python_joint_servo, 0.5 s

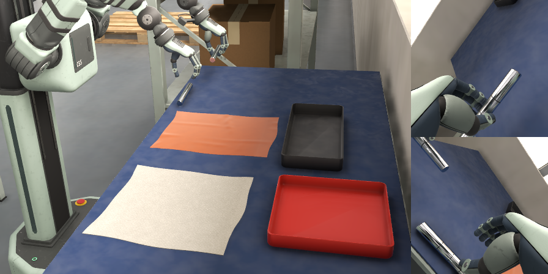R joints 137 8 66 113 64 0 10, 466 0 76, 1 0 -100, 100 6 1, 42, tips 13 12 104, 18 67 105, 3 67 105, -10 67 102. L joints 159 -12 -14 117 -19 -6 5, 516 211 82, 0 0 -100, -100 0 0, 12, tips 13 -25 104, 18 -50 105, 4 -50 105, -11 -49 102. Torso joints 571. Base. Camera 912 -1495 606, -23 87 -43, 97 23 -4
right.servo_j([2.393, 0.134, 1.156, 1.967, 1.109, 0.003, 0.178])
right.gripper.move(0.042)
right.move_thumb(0.013, 0.012, 0.104)
right.move_index(0.018, 0.067, 0.105)
right.move_middle(0.003, 0.067, 0.105)
right.move_ring(-0.010, 0.067, 0.102)
left.servo_j([2.776, -0.216, -0.248, 2.042, -0.327, -0.103, 0.083])
left.gripper.move(0.012)
left.move_thumb(0.013, -0.025, 0.104)
left.move_index(0.018, -0.050, 0.105)
left.move_middle(0.004, -0.050, 0.105)
left.move_ring(-0.011, -0.049, 0.102)
torso.move(0.571)
base.move(0.000, 0.000, 0.000)

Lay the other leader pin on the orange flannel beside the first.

right.servo_j([2.368, 0.117, 1.140, 1.972, 1.097, 0.036, 0.196])
right.move_thumb(0.013, 0.013, 0.105)
right.move_index(0.018, 0.067, 0.106)
left.servo_j([2.776, -0.217, -0.248, 2.040, -0.326, -0.106, 0.084])
left.gripper.move(0.000)
left.move_thumb(0.012, -0.046, 0.096)
left.move_index(0.017, -0.038, 0.101)
left.move_middle(0.004, -0.044, 0.103)
left.move_ring(-0.010, -0.045, 0.101)
